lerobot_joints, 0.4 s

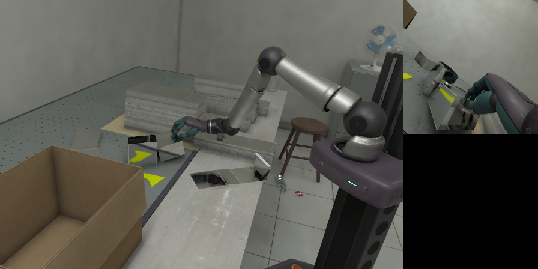R joints 70 73 -6 80 -46 -68 23, 402 -576 86, 63 -36 -69, 60 -34 72, 4, tips 15 37 126, 21 55 127, 4 57 126, -12 57 122, -28 57 109. Torso joints 688. Camera 918 551 679, -45 -79 -42, -89 46 8
{"j1.pos": 70.0, "j2.pos": 72.7, "j3.pos": -5.7, "j4.pos": 80.4, "j5.pos": -46.5, "j6.pos": -67.6, "j7.pos": 23.0, "grip.pos": 4, "thumb_x.pos": 15.2, "thumb_y.pos": 37.4, "thumb_z.pos": 125.6, "index_x.pos": 21.1, "index_y.pos": 55.5, "index_z.pos": 126.7, "middle_x.pos": 3.9, "middle_y.pos": 57.2, "middle_z.pos": 126.3, "ring_x.pos": -12.0, "ring_y.pos": 56.9, "ring_z.pos": 121.8, "little_x.pos": -28.0, "little_y.pos": 57.0, "little_z.pos": 109.5, "t1.pos": 688.5}

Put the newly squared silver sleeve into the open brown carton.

{"j1.pos": 69.5, "j2.pos": 70.8, "j3.pos": -5.7, "j4.pos": 80.7, "j5.pos": -46.7, "j6.pos": -66.4, "j7.pos": 24.2, "grip.pos": 0, "thumb_x.pos": 16.1, "thumb_y.pos": 52.7, "thumb_z.pos": 120.4, "index_x.pos": 20.2, "index_y.pos": 49.0, "index_z.pos": 123.0, "middle_x.pos": 4.0, "middle_y.pos": 54.5, "middle_z.pos": 124.2, "ring_x.pos": -12.2, "ring_y.pos": 51.4, "ring_z.pos": 121.3, "little_x.pos": -27.9, "little_y.pos": 52.7, "little_z.pos": 109.4, "t1.pos": 688.4}
